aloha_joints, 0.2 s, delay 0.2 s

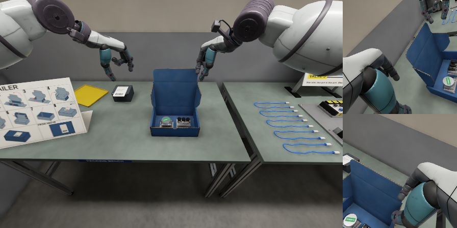R joints 116 53 -80 111 74 -66 57, 741 -130 314, -3 26 -97, 99 16 1, 16, tips 21 33 153, 23 83 155, 9 55 93. L joints 122 62 -86 109 90 -58 9, 725 211 327, 8 -5 -100, -76 65 -9, 44, tips 22 -14 153, 21 -102 155, 9 -54 93. Torso joints 471. Base. Camera 203 0 585, 71 0 -70, 0 -100 0
[2.122, 1.076, -1.492, 1.909, 1.576, -1.006, 0.162, 0.37, 0.022, -0.014, 0.153, 0.021, -0.102, 0.155, 0.009, -0.054, 0.093, 2.020, 0.931, -1.398, 1.934, 1.298, -1.149, 0.987, 0.13, 0.021, 0.033, 0.153, 0.023, 0.083, 0.155, 0.009, 0.055, 0.093, 0.471, 0.000, 0.000, 0.000]

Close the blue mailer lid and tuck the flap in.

[2.126, 1.076, -1.490, 1.911, 1.576, -1.008, 0.165, 0.31, 0.022, -0.020, 0.153, 0.022, -0.095, 0.155, 0.009, -0.055, 0.092, 2.068, 0.800, -1.396, 1.822, 1.253, -1.196, 1.204, 0.13, 0.022, 0.033, 0.153, 0.023, 0.083, 0.155, 0.009, 0.054, 0.092, 0.470, 0.000, 0.000, 0.000]
